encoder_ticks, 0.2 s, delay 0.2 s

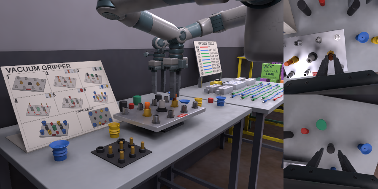R joints 86 32 -106 84 -92 72 -127, 674 -206 89, 0 0 -100, 0 -100 0, 62. L joints 89 7 -108 107 84 -73 102, 469 -63 117, 0 0 -100, 0 -100 0, 20. Torso joints 821. Base. Camera -118 797 340, 66 -72 -21, -74 -68 0
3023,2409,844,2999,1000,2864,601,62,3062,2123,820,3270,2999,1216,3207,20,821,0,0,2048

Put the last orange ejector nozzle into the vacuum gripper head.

3023,2408,844,2999,1000,2864,601,62,3057,2123,816,3268,2992,1218,3207,10,821,0,0,2048
